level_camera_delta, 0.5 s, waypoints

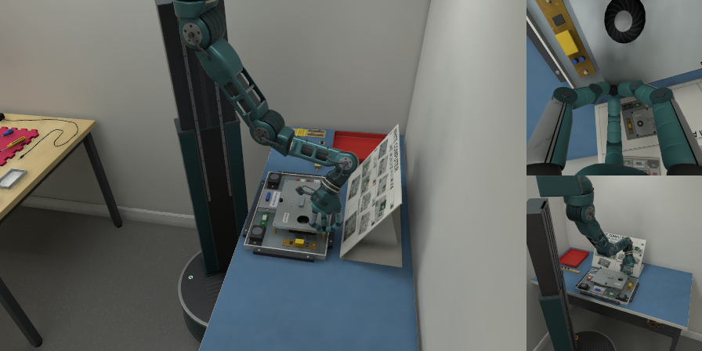R 153 974 962, 1 100 0, 88 -1 48, 12, tips 0 -16 152, 13 7 151, -11 7 150. Base. Camera 1043, -3 62 79, 100 5 0

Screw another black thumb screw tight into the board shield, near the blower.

R497500502500365501504t500499499i503502500m499501500 B500500500
